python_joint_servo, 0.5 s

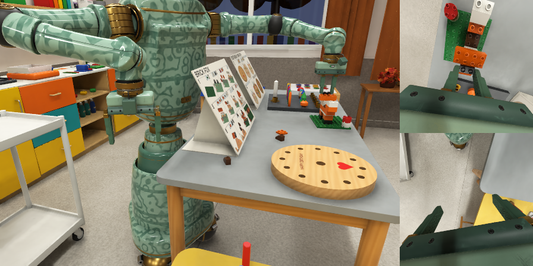R joints 111 91 -118 132 -129 92 -123, 334 -388 852, -1 0 -100, 68 74 0, 110. L joints 103 55 -108 70 -111 91 -73, 568 444 870, -1 1 -100, -86 -50 0, 31. Torso joints 264. Base. Camera 896 -775 1110, -61 71 -35, 76 65 -1
right.servo_j([1.934, 1.588, -2.063, 2.297, -2.256, 1.601, -2.140])
right.gripper.move(0.110)
left.servo_j([1.805, 0.955, -1.877, 1.214, -1.932, 1.596, -1.275])
left.gripper.move(0.031)
torso.move(0.264)
base.move(0.000, 0.000, 0.000)

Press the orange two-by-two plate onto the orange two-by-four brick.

left.servo_j([1.802, 0.955, -1.877, 1.215, -1.932, 1.593, -1.272])
left.gripper.move(0.041)
